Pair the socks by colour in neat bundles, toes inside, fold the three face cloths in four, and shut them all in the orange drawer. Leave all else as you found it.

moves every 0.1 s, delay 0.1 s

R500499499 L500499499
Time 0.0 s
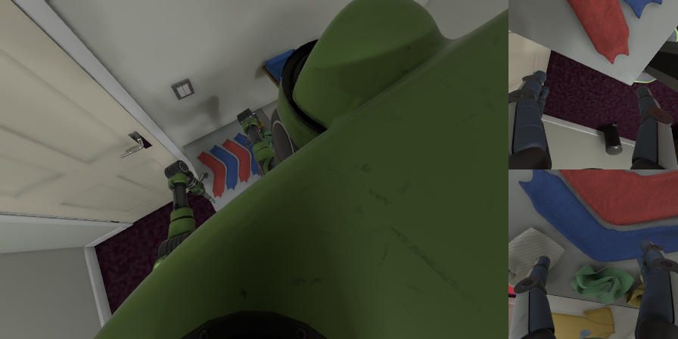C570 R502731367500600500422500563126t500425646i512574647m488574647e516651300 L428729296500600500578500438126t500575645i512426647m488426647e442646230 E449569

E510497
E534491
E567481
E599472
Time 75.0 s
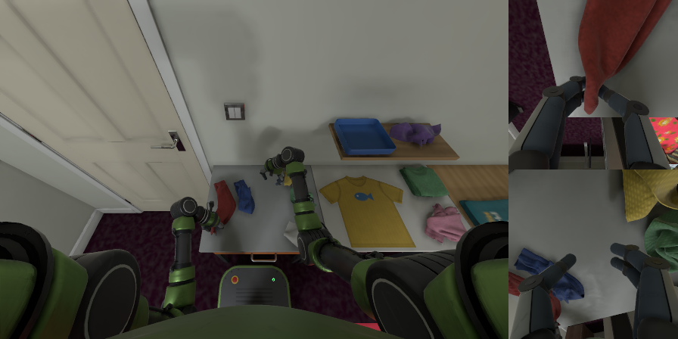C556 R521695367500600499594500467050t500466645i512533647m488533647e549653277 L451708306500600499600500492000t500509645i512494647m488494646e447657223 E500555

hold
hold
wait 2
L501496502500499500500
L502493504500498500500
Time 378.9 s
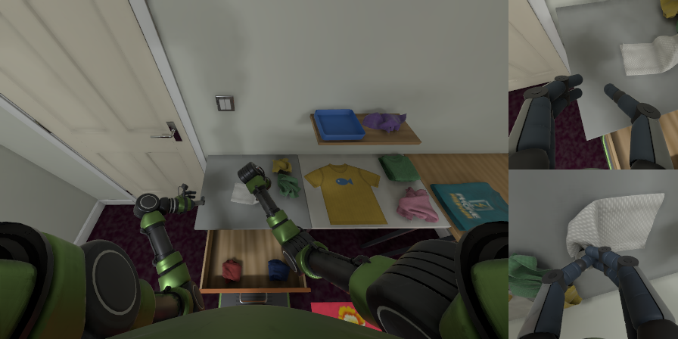C554 R507701362490597524402486514000t500495645i512497644m488504647e538649276 L431684343522574563594500467031t500525646i512477646m488477647e448655241 E500555

R524513496493500495500
R522514496492500495500
R520513496492501495500
R517511497493501496500
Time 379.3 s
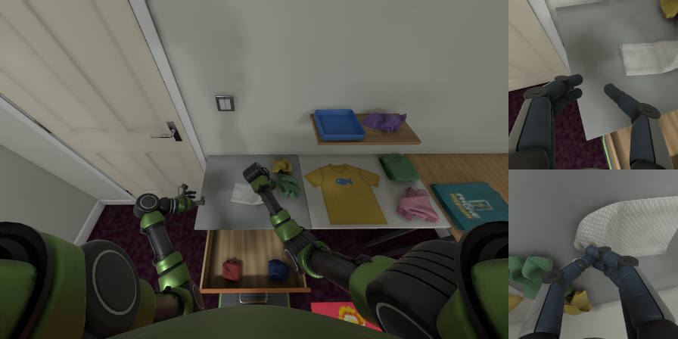C554 R514705360494598517402491515000t500495645i512497644m488505647e539649277 L431684343522574563594500467031t500525646i512477646m488477647e448655241 E500555

R513509498
R508506498498500499500
hold
hold
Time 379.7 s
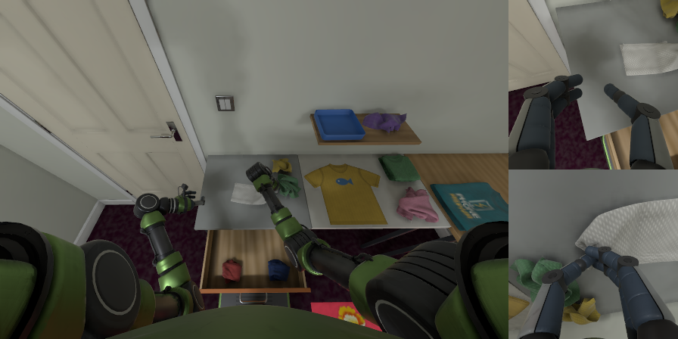C554 R519708360498599511401496516000t500495645i512497644m488505647e540648278 L431684343522574563594500467031t500525646i512477646m488477647e448655241 E500555

R501499499
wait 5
R502502499499500500500
R504505499498500499500
R506509499496500499500
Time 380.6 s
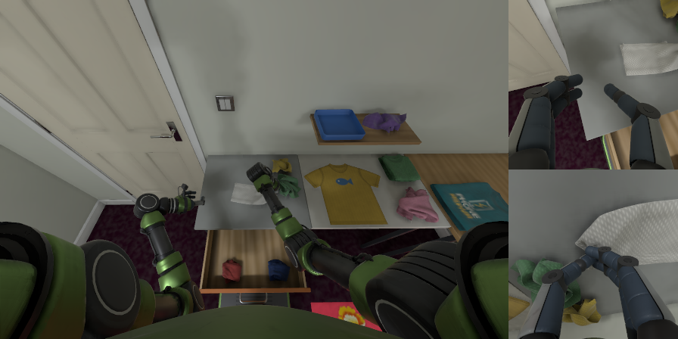C554 R519709360498599510401496516000t500495645i512497644m488505647e540648279 L431684343522574563594500467031t500525646i512477646m488477647e448655241 E500555

R507511499494500499500
R507512498493500499500
R507512499494500499500
R506511499495500499500
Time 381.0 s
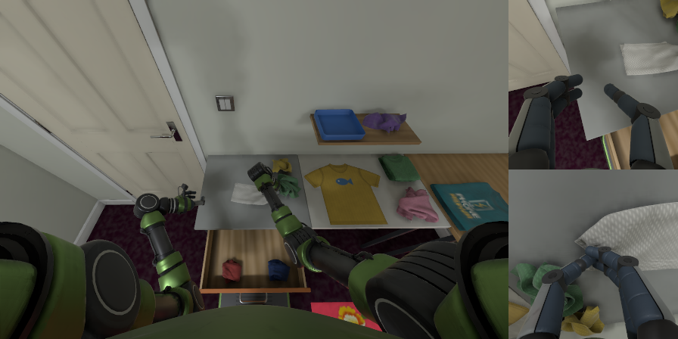C554 R521713359499600504401498516000t500495645i512497644m488505647e539647282 L431684343522574563594500467031t500525646i512477646m488477647e448655241 E500555

R505509499
R503505499498500499500
hold
hold
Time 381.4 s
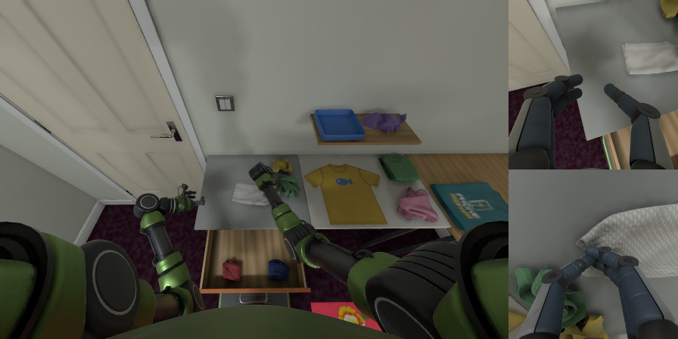C554 R523715359500600500401500516000t500495645i512497644m488505647e539646283 L431684343522574563594500467031t500525646i512477646m488477647e448655241 E500555

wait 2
Rt500524484i500486491m500478487
Rt500506494i500503498m500495495
Rt500484500i500520502m500515499
Rt500476501i500526502m500518499
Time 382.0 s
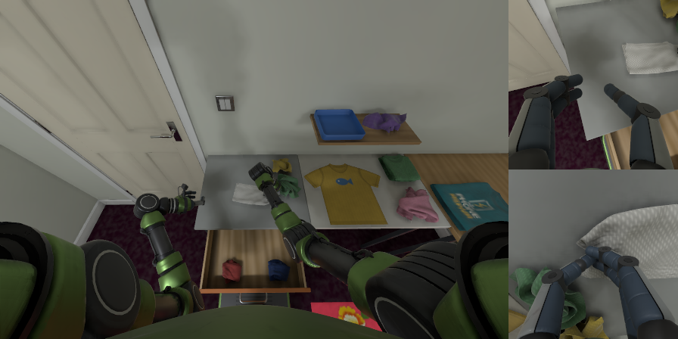C554 R523715359500600500401500516000t500495643i512500644m488505646e539646284 L431684343522574563594500467031t500525646i512477646m488477647e448655241 E500555

Rt500472503i500523503m500525501
Rt500485502i500517502m500516501
Rm500508500
Ri500505500m500502500
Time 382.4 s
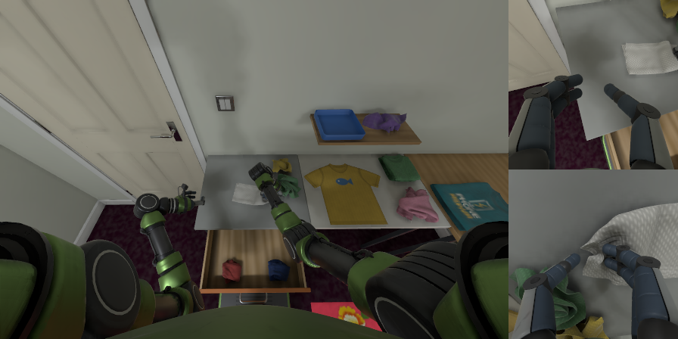C554 R523716359500600500401500516037t500470646i512523647m488526646e539646284 L431684343522574563594500467031t500525646i512477646m488477647e448655241 E500555

Rt500501500
hold
hold
R501499499501499500500 L502500500501502502500t500508500i500492501m500492500
R501497498501498500500 L504500500502504504500t500516500i500483501m500483500
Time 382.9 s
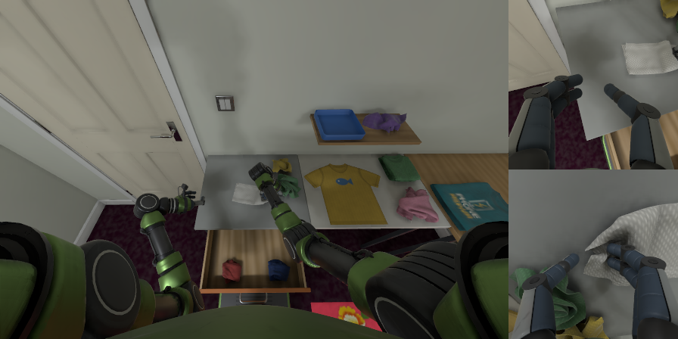C554 R523716359500600500401500516040t500471646i512528647m488528646e539646283 L432684343522574563594500466033t500526646i512476646m488476647e448655241 E500555

R501496498502495500500 L507501501504507508500t500521499i500478500m500478500
R501494498502493500500 L509501501506510512500
R501493498503492500500 L511502502507513515500
R502492497503491500500 L511502503507514517500t500504500i500496500
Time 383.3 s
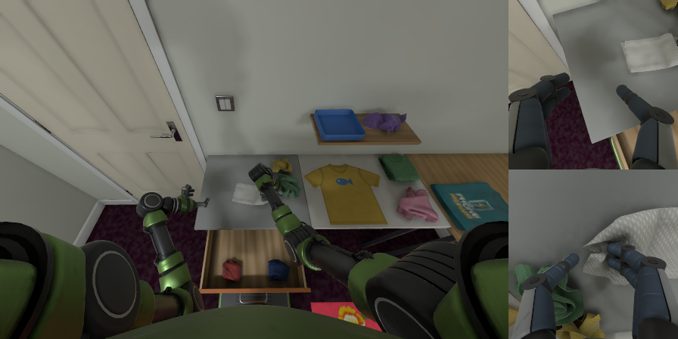C554 R523714359500600502400500510040t500471646i512528647m488528646e539647281 L434684344520573565590513458073t500545645i512455646m488455647e448655240 E500555

R502492497503491500500 L512503503507514518500
R502492498503491500500 L512503503507514518500
R502492498503491500500 L512503503507515518500
R502492498503491500500 L512502503507515517500
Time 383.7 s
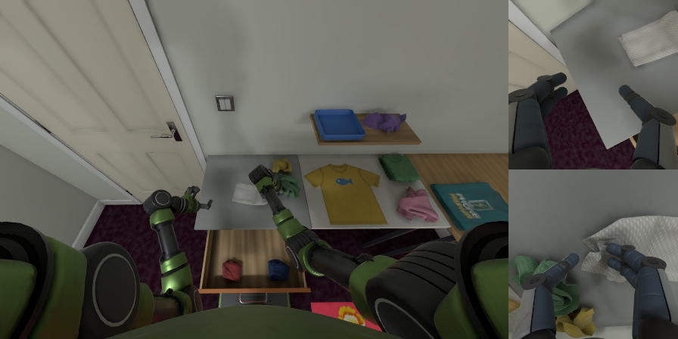C554 R523712358500600505400500501040t500471646i512528647m488528646e541649278 L437686345516572568579531447076t500547645i512454647m488454647e448655239 E500555

R501492498503490500500 L512502503507515517500
R501492497503490500500 L512502503507515517500
R501492498504490500500 L512502503507515518500
R502492497504491500500 L512503503507515518500
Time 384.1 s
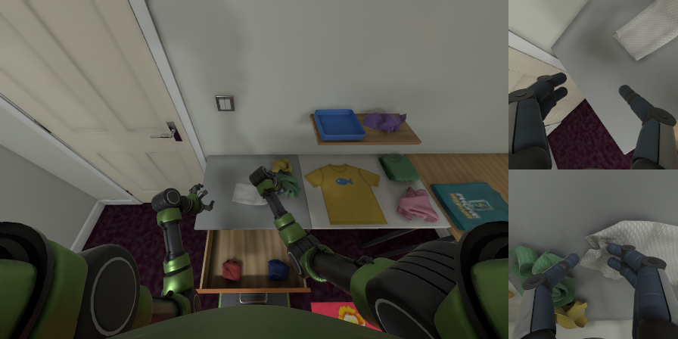C554 R523709358499600509401500489040t500471646i512528647m488528646e542651273 L441687347514569571559552438076t500547645i512454647m488454647e447655237 E500555

R502492497503491500500 L512503503507514518500
R502492497503491500500 L512503503507514517500
R502492497503490500500 L512503503507515517500
R502492498503490500500 L513503503507515517500
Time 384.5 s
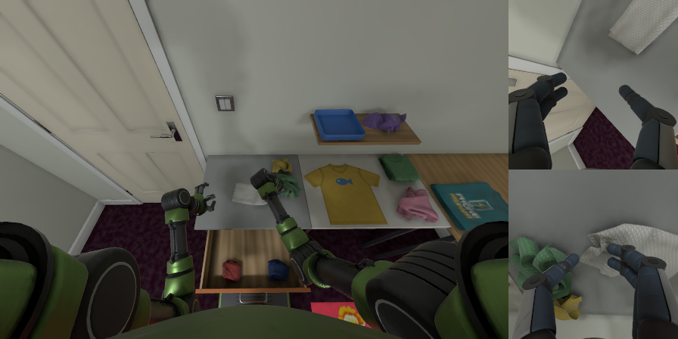C554 R524707358498599511402501480040t500471646i512528647m488528646e544652270 L444688348513566574540565435076t500547645i512454647m488454647e446654235 E500555

R503492497502489500500 L514504504504516517500
R504492497502488500500 L515504505500516517500
R505492496501488500500 L516504506497516517500
R506492496501487499500 L517504507496516517500
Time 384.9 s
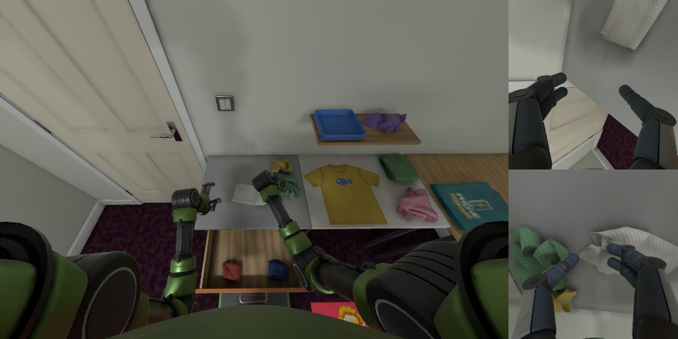C554 R525704357497599513406501466040t500471646i512528647m488528646e546653265 L449689350513567573511572432076t500547645i512454647m488454647e445655237 E500555

R506492496501487499500 L517505506496517517500
R507492495501487499500 L517505507496517517500
R507492495500487499500 L517506506496517517500
R506492495500487500500 L517505506496517517500
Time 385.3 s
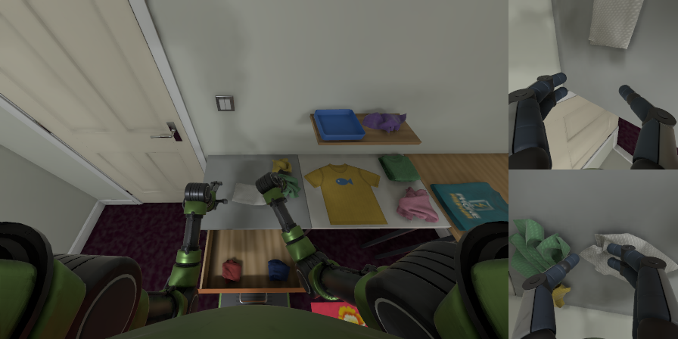C554 R526702356496599514411503454040t500471646i512528647m488528646e548654262 L454691352513572568487569429076t500547645i512454647m488454647e444655241 E500555

R506492495500487499500 L518505506496517516500
R506492495501487499500 L518505507496516516500
R506492496501487499500 L518505506496516516500
R506492495500487499500 L517505507496516517500
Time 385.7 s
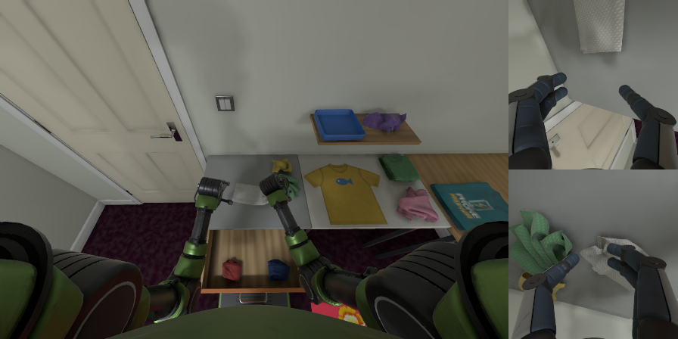C554 R529700354495599513420504440040t500471646i512528647m488528646e550655257 L460693354512578562459560431076t500547645i512454647m488454647e444655249 E500555

R506492496500487500500 L517505506496517517500
R506492496501487500500 L517505506496517517500
R506492495501487499500 L518506506496517517500
R506492495501487499500 L518506506496517516500
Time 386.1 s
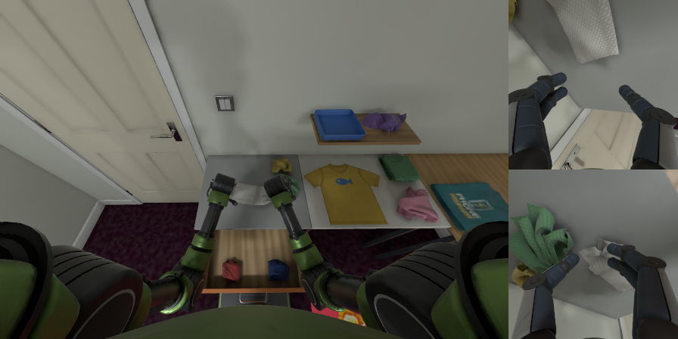C554 R530697353493599512429504430040t500471646i512528647m488528646e551655254 L465695356508582557439549438076t500547645i512454647m488454647e446655253 E500555

R506492495500487499500 L517506506495518514500
R507493495500487500500 L516507506493519512500
R507492496500487500500 L516507507492519510500
R507493495500487500500 L516508506491520509500
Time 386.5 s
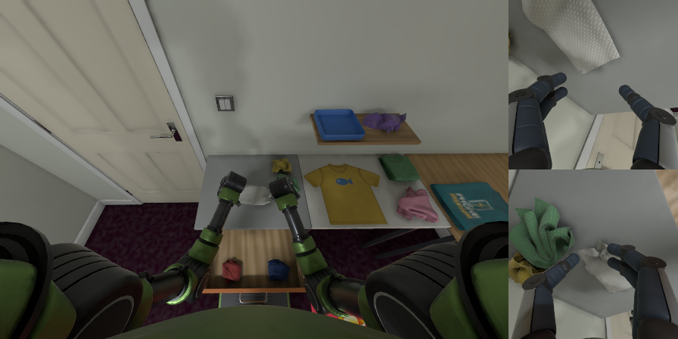C554 R532695352492599511441505419040t500471646i512528647m488528646e553655250 L471698359506587549419533452076t500547645i512454647m488454647e449654261 E500555

R506493495500487500500 L516508506491520509500
R506493495501487500500 L516508506491521509500
R506493495501487500500 L516507506491521508500
R507493495501487500500 L516507506491520508500
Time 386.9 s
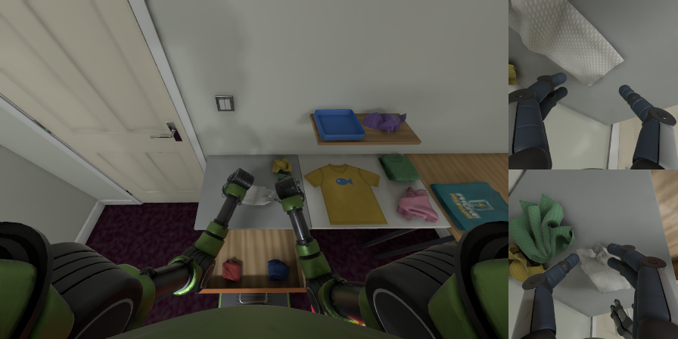C554 R534693351490599510454505412040t500471646i512528647m488528646e554655247 L476701361507592538407520469076t500547645i512454647m488454647e453653267 E500555

R507493495500487500500 L517508506491520508500
R507492495500487500500 L517508507491520509500
R506493495500487500500 L516508506491521509500
R506493495500487500500 L516508506491520508500
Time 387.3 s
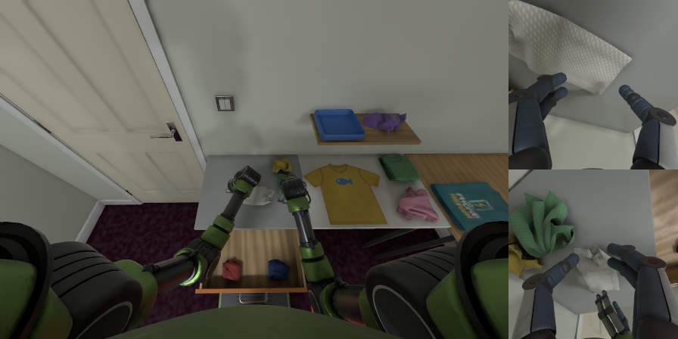C554 R537691349489599509467505406040t500471646i512528647m488528646e554655245 L482704363505596526401508490076t500547645i512454647m488454647e457651273 E500555

R506493496500487500500 L515507505491520508500
R506494496500488500500 L514507505492518507500
R505495496500491500500 L512505504494515506500
R503496496500493500500 L509504503496511504500
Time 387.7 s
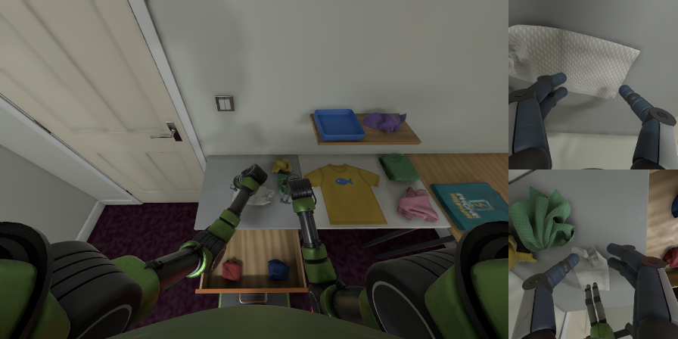C554 R538689348488599507480505402040t500471646i512528647m488528646e554655244 L486706364501599517401500510076t500547645i512454647m488454647e461648278 E500555

R502497497 L505503501
L502501500499503501500
hold
L500499500
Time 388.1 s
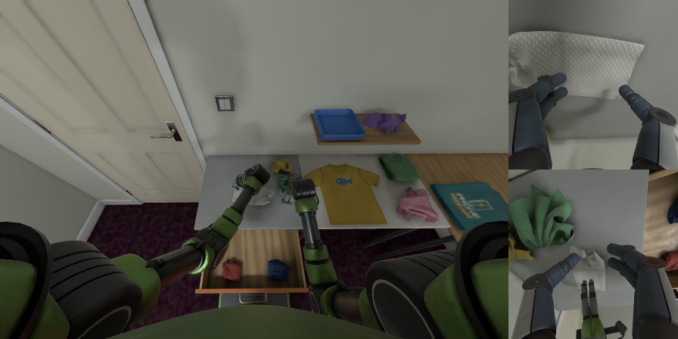C554 R539688347488599507484505401040t500471646i512528647m488528646e554655243 L488707365500599514401498516076t500547645i512454647m488454647e462648279 E500555

hold
hold
L499503499499501500500
L499507499497501500500
L498511499494502500500
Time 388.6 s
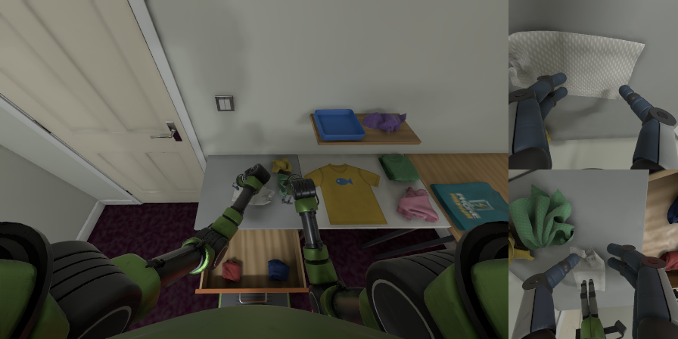C554 R539688347488599507484505401040t500471646i512528647m488528646e554655243 L488708365500599514401498516076t500547645i512454647m488454647e462647279 E500555

L498515500491503500500
L498517500491503500500
L498516501492503500500
L498515499494502500500
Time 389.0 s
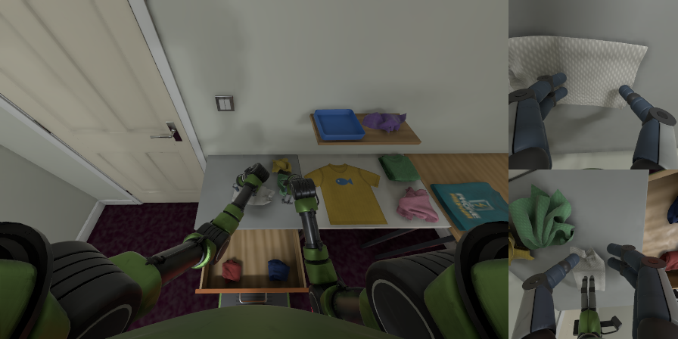C554 R539688347488599507484505401040t500471646i512528647m488528646e554655243 L487713365500600505402499519076t500547645i512454647m488454647e463646283 E500555

L498511499496501500500
L499507499
L499503499
hold
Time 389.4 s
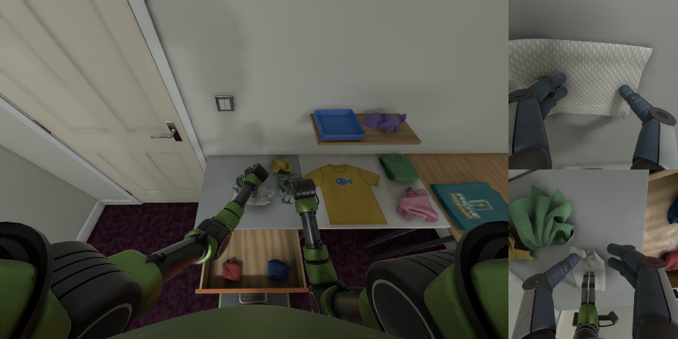C554 R539688347488599507484505401040t500471646i512528647m488528646e554655243 L487716365500600500402500521076t500547645i512454647m488454647e464644286 E500555

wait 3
L499500499
L498501500
hold
hold
Li500501500
hold
hold
L500500499500501500500
L500501499500503500500m500501500
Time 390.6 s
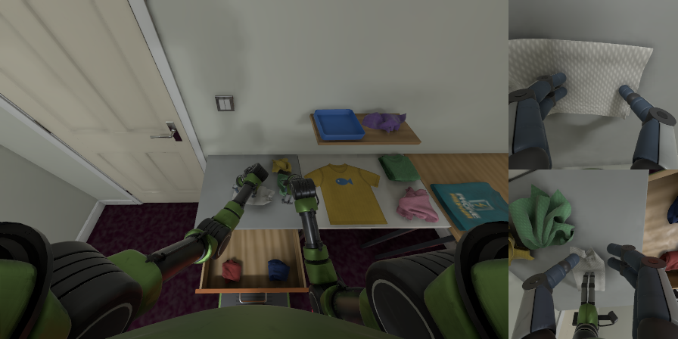C554 R539688348488599507484505401040t500471646i512528647m488528646e554655243 L487717365500600500402500521076t500547645i512454647m488454647e464644287 E500555

L500501499500506500500
L501501498500510500500
L501501498500514500500i500501500
L501501498500517500500
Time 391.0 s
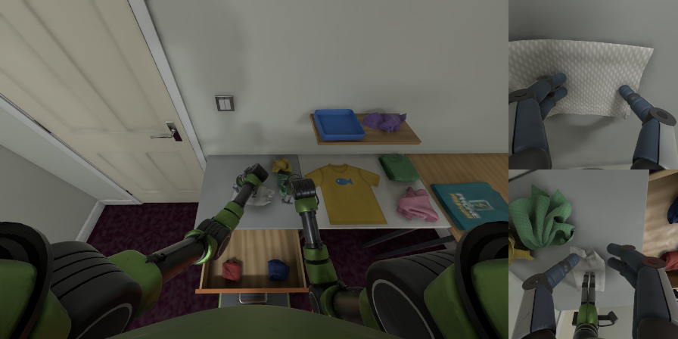C554 R539688347488599507484505401040t500471646i512528647m488528646e554655243 L487717365500600500404500528076t500547645i512454646m488454646e464645285 E500555

L502501498500518500500
L502501498500518500500
L502501498500518500500
L502501498500518500500
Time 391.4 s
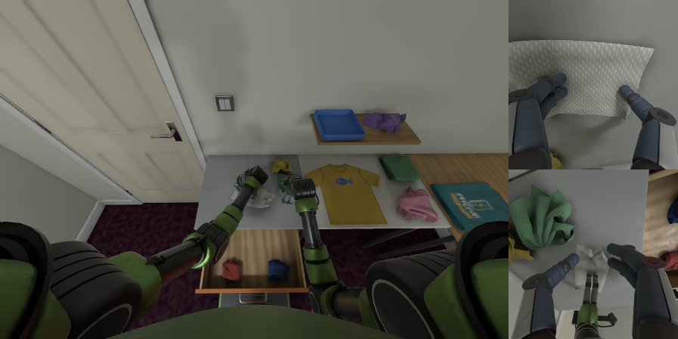C554 R539688347488599507484505401040t500471646i512528647m488528646e554655243 L487717365500600500411500545076t500547645i512454646m488455646e463646282 E500555

L503501498500519500500
L503501497500519500500m500499500
L503501496500519500500
L503502496500518500500m500499501
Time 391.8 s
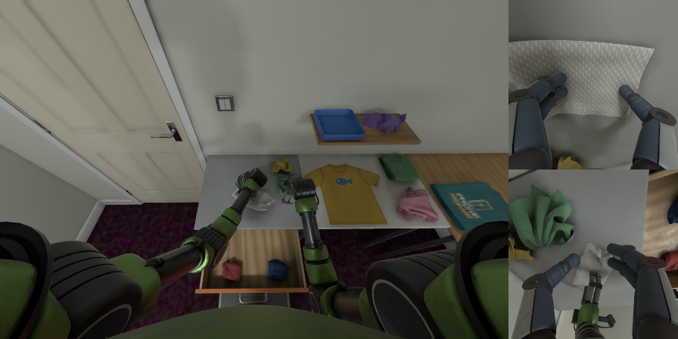C554 R539688348488599507484505401040t500471646i512528647m488528646e554655243 L488717365500600500422500563076t500547645i512454646m488455646e461648279 E500555

L503501496500518500500
L503501496500518500500t500499501
L503502496500518500500
L504502496500518500500
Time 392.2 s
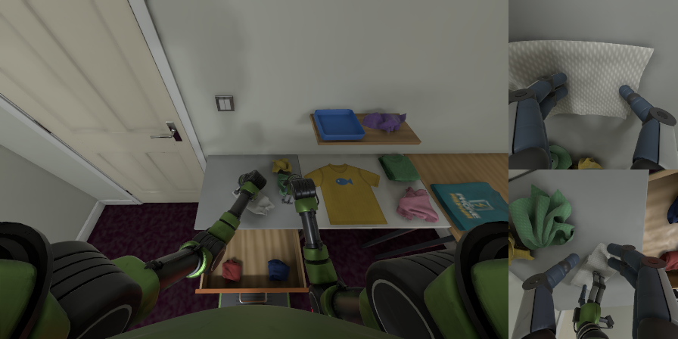C554 R539688348488599507484505401040t500471646i512528647m488528646e554655243 L489717364500600499434500575076t500547645i512454646m488455647e460649276 E500555

L504502496500519500500t500499500m500498500
L504502495500519500500
L503502496500519500500
L503501495500518500500
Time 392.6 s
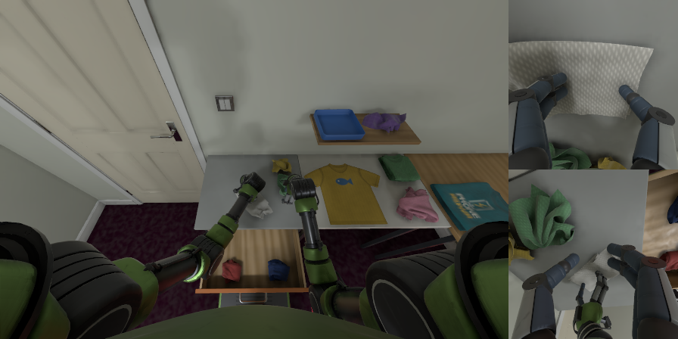C554 R539688348488599507484505401040t500471646i512528647m488528646e554655244 L491717364500600500450500587075t500547646i512454646m488454647e458650274 E500555

L503501495500518500500
L503502495500518500500
L503502495500518500500
L503501495500519500500t500500499m500499499
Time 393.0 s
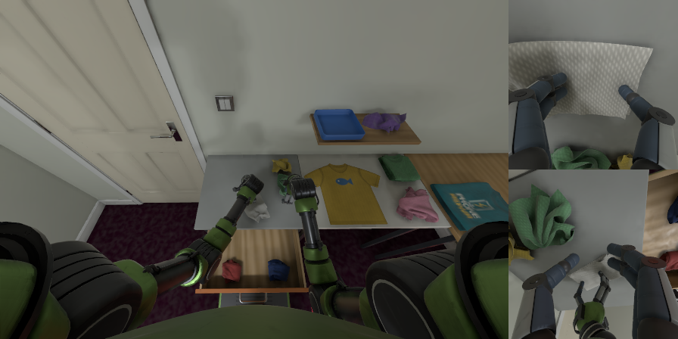C554 R539688348488599507484505401040t500471646i512528647m488528646e554655243 L492717363499600500471500596075t500547646i512454646m488454647e456651270 E500555

L503501495500518499500
L503501495500518499500
L503501496500515500500i500499500
L502501496500512500500
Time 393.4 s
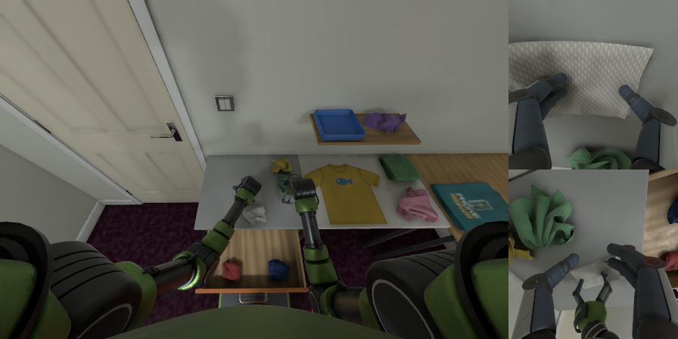C554 R539688348488599507484505401040t500471646i512528647m488528646e554655243 L493717361500600500490500599076t500547645i512455646m488454646e455652268 E500555

L501501497500508500500
Lt500500501m500500501
hold
hold
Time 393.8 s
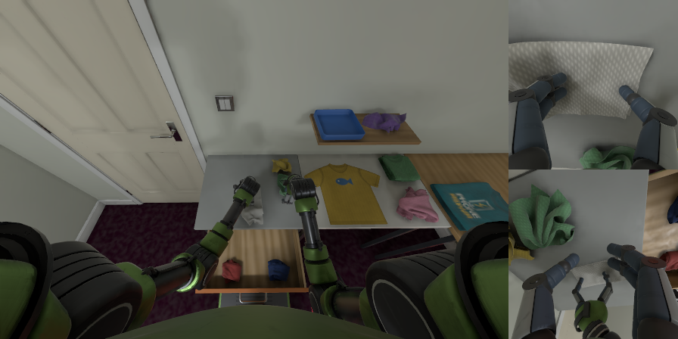C554 R539688348488599507484505401040t500471646i512528647m488528646e554655243 L493717361500600500499500600076t500547645i512454646m488453646e454652267 E500555

hold
hold
R495503503500499500500t500499500i500501500m500501500 L498500499t500492500i500509500m500508500
R489506507 L497498500500500499500t500488500i500512500m500512500
R483510512499497500500 L495495501i500512500
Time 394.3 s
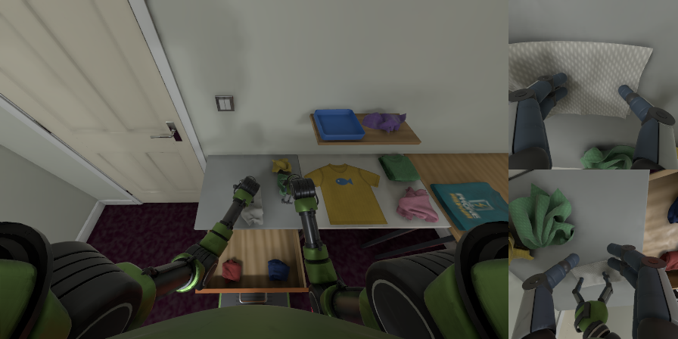C554 R538689349488599507484505401041t500470646i512529647m488529646e554655245 L493716361500600500499500600066t500542646i512459646m488458647e454652267 E500555

R478513516498496501500 L493492502500500498500t500488500i500512500m500512500
R473516519498495501500 L492490503500500498500t500493499i500505500m500505500
R470518521498494501500 L491490504501500497500t500481495i500515497m500515497
R468519522499494501500 L490490505500500497500t500498500i500503500m500503500
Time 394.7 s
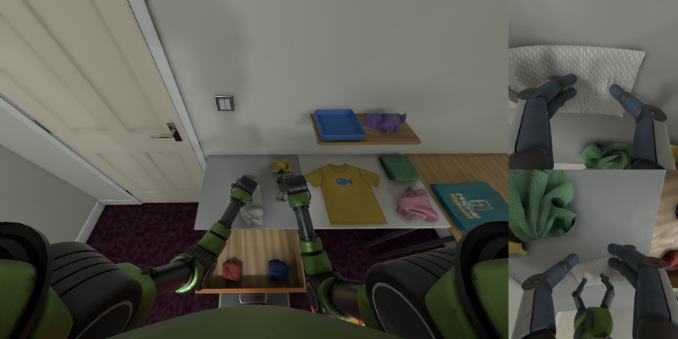C554 R531693353487599504488502401042t500470646i512529647m488529646e553655249 L491714362502600500499500600046t500532645i512469647m488468647e453653267 E500555

R467520521499494501500 L488491507500500496500t500492499i500507499m500507499
R466520520499495500500 L487493508500501496500t500506502i500496501m500497501
R466520519499495500500 L487494509500500496500i500497501
R466520519499495500500 L487495509500500496500
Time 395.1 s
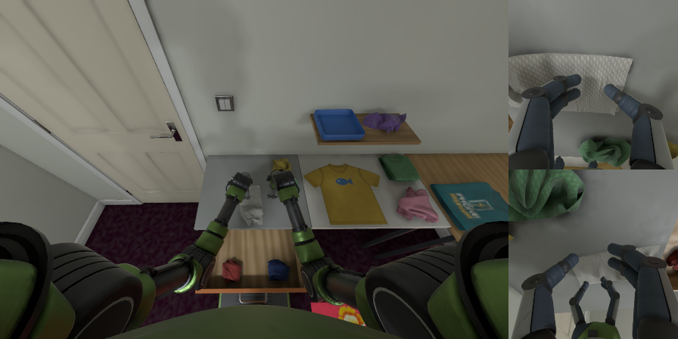C554 R519701361486599501495500400042t500470646i512529647m488529646e550654260 L487712365507600500499500600037t500527645i512473646m488473646e452653267 E500555

R466520517499496500500 L488497509499500496500
R467519515499496500500 L491498508499500496500
R469518512498497499500 L493500506498500497500t500501500
R474515509498498499500 L495500504498500498500
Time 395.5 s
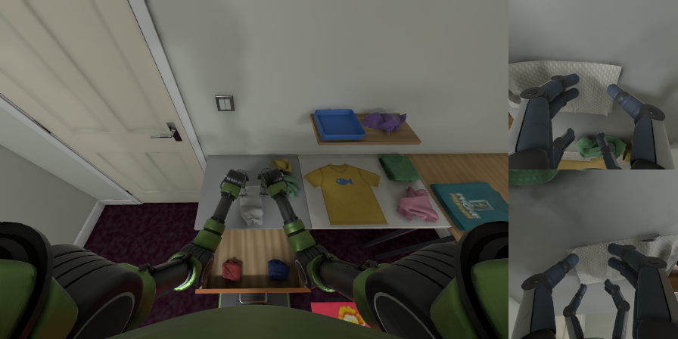C554 R510707366487599499500499400042t500470646i512529647m488529646e547653267 L484711367510599498499502600041t500529645i512472647m488472646e451652268 E500555

R479512507498499499500 L496501503
R487507504 L498501501499500499500
hold
R498500500
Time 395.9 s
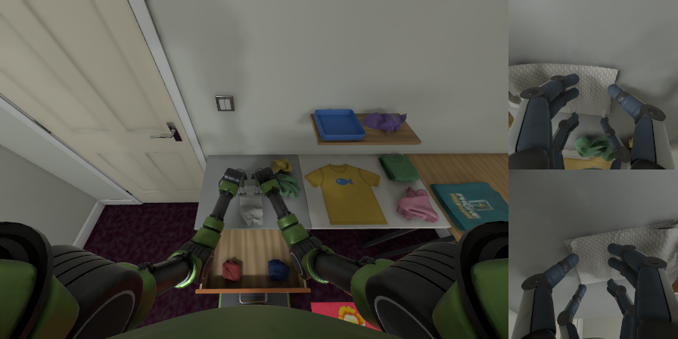C554 R504711369488599496501496400042t500470646i512529647m488529646e543651273 L483712368512599497499504600041t500530645i512472647m488471646e451652270 E500555

hold
hold
R500500499
R500501499 L500500500
R500505499 L500504500
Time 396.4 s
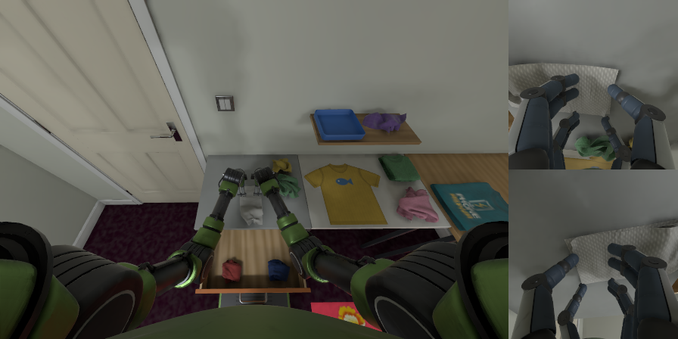C554 R503711369488599496501496400042t500470646i512529647m488529646e543651273 L483712368512599496499504600041t500530645i512472647m488471646e451652270 E500555

R501510499 L500508500
R501513499 L500511499
R501514498 L500512499
R501510498 L500509499
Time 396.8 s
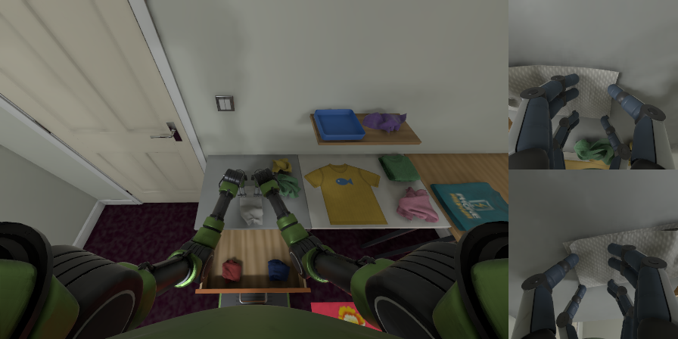C554 R503715369488599496501496400042t500470646i512529647m488529646e543651273 L483715368512599496499504600041t500530645i512472647m488471646e451652270 E500555

R500506499
R500502499
hold
hold
L501500499
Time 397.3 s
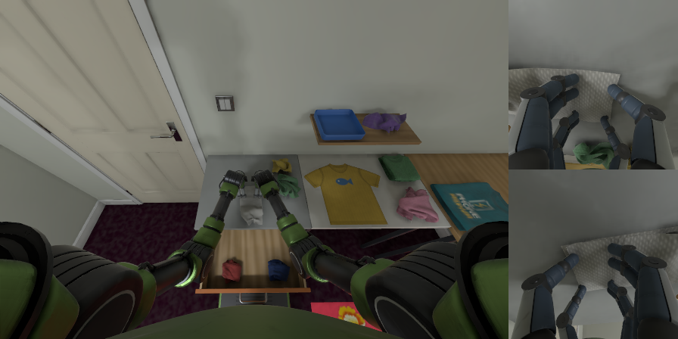C554 R503716369488599497501497400042t500470646i512529647m488529646e543651273 L483716368512599497499504600041t500530645i512472647m488471646e451652270 E500555

R500501498498499500500 L501502499499499500500
R500502498 L501503499498499500500
R500502498497500500500 L501504498
R500502498497500500500 L501504498498500500500
L501504498498500500500
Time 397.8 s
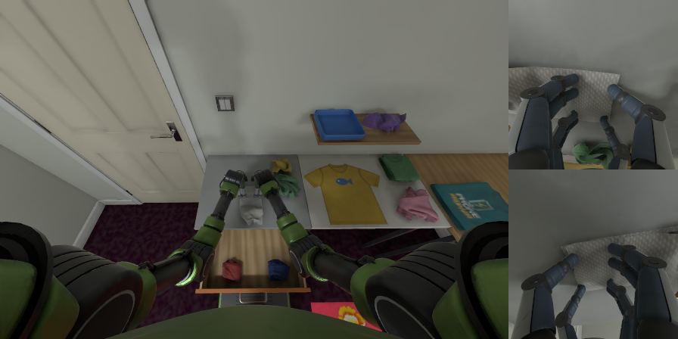C554 R503716369488599495501495400042t500470646i512529647m488529646e543650274 L483716369512599496498504600041t500530645i512472647m488471646e451652271 E500555

Rt500500499 Lt500501501
hold
Rt500501500
R501502498
Rt500503501i500496500m500496500 Lt500497501i500504500m500504500
Rt500504500i500495500m500495500 Lt500496501i500505500
